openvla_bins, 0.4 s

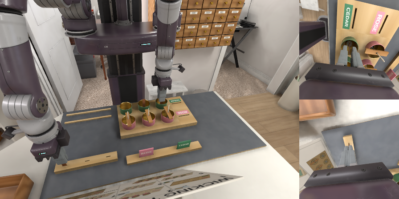R -276 188 480, -1 78 62, -23 -61 76, 0. L 54 -9 714, -2 78 62, 23 61 -76, 15. Base. Camera 513, 1 -79 -62

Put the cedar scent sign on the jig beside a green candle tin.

130 109 118 128 128 128 1 129 113 112 128 128 128 41 128 128 128
